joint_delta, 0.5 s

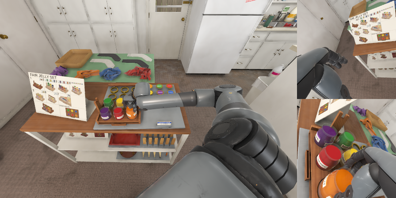R joints 29 67 -52 116 37 -52 47, 561 -214 131, -2 -2 -100, 96 28 -2, 52, tips 17 11 124, 27 81 125, 6 79 125, -14 43 57. L joints -3 65 43 133 77 -103 25, 417 420 444, 0 0 -100, -100 0 0, 96, tips 17 13 122, 29 -106 123, 6 -107 125, -18 -107 121. Torso joints 736. Base. Head -35 46. Camera 117 -46 692, 57 -40 -72, -57 -82 0

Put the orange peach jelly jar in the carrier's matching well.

R487472485466470519499485t502522497i499490499m500489497r500500500 L501501497498499502500500 B500500500 E500500
